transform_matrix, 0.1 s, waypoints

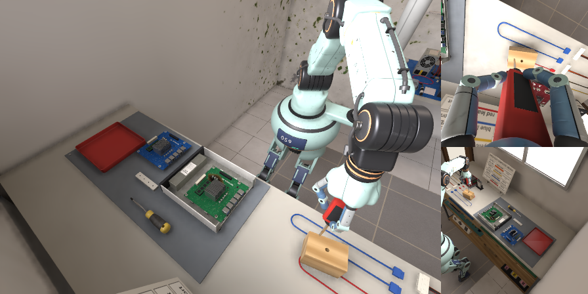R 505 263 230, 1 3 -100, 16 99 3, 37, tips 0 -22 144, 24 11 145, -28 13 146. Base. Camera 850 212 703, -54 -44 -72, -61 79 -3
matrix: -0.988 0.156 0.013 0.505 0.156 0.987 0.031 0.263 -0.008 0.032 -0.999 0.230; gripper: 0.037; thumb: 0.000 -0.022 0.144; index: 0.024 0.011 0.145; middle: -0.028 0.013 0.146
base: 0.000 0.000 0.000

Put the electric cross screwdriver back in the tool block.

matrix: -0.989 0.146 0.018 0.511 0.147 0.988 0.037 0.297 -0.012 0.039 -0.999 0.218; gripper: 0.022; thumb: 0.000 -0.008 0.138; index: 0.000 0.000 0.132; middle: 0.001 -0.001 0.132
